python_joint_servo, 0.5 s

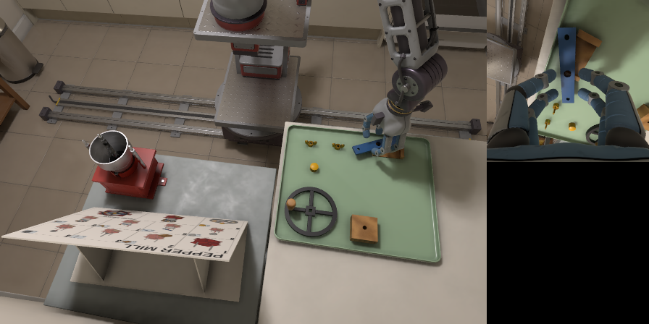R joints -50 46 99 -2 37 26, 610 437 51, -1 -4 -100, 90 43 -2, 33, tips 18 -25 147, 18 24 147, -18 25 147, -18 -25 147. Torso joints 491. Base. Camera 1119 217 832, -45 -14 -88, -17 98 -7
arm.servo_j([-0.873, 0.804, 1.725, -0.030, 0.647, 0.452])
arm.gripper.move(0.033)
arm.move_thumb(0.018, -0.025, 0.147)
arm.move_index(0.018, 0.024, 0.147)
arm.move_middle(-0.018, 0.025, 0.147)
arm.move_ring(-0.018, -0.025, 0.147)
torso.move(0.491)
base.move(0.000, 0.000, 0.000)

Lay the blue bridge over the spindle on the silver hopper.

arm.servo_j([-0.874, 0.844, 1.718, -0.032, 0.612, 0.453])
arm.move_index(0.018, 0.025, 0.147)
